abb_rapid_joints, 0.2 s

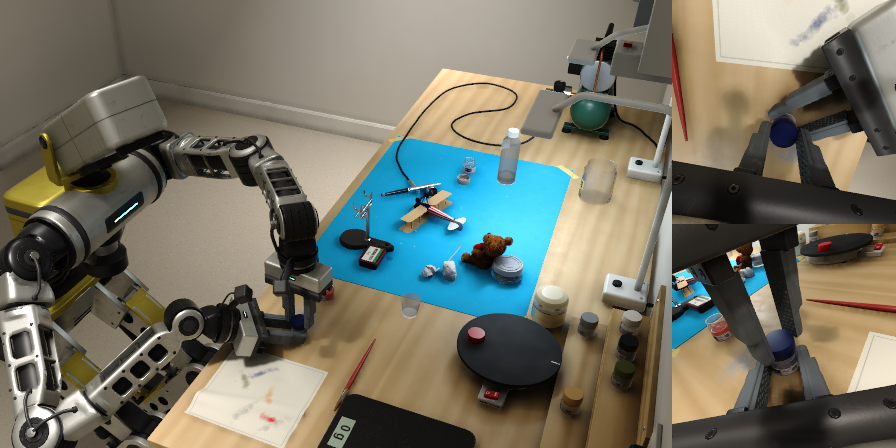R joints 42 40 -40 122 -138 53 21, 514 -65 14, 71 60 -37, 65 -76 0, 29. L joints 108 -10 -98 41 -70 96 -45, 519 -61 45, 0 0 -100, -99 11 0, 30. Torso joints 155. Camera 972 -964 935, -32 76 -56, 92 39 1
T_ROB_R: MoveAbsJ [41.8,39.8,-40.2,121.7,-138.1,53.0,21.1], vmax, fine, tool0;
T_ROB_R: g_MoveTo 29.4;
T_ROB_L: MoveAbsJ [108.1,-10.1,-97.9,41.2,-69.8,96.1,-45.2], vmax, fine, tool0;
T_ROB_L: g_MoveTo 29.6;
Set_torso [154.8];

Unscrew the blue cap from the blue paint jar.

T_ROB_R: MoveAbsJ [41.7,39.8,-40.3,121.6,-138.3,53.2,21.2], vmax, fine, tool0;
T_ROB_R: g_MoveTo 0.0;
T_ROB_L: MoveAbsJ [108.6,-10.4,-99.2,40.7,-68.5,96.1,-21.1], vmax, fine, tool0;
T_ROB_L: g_MoveTo 0.2;
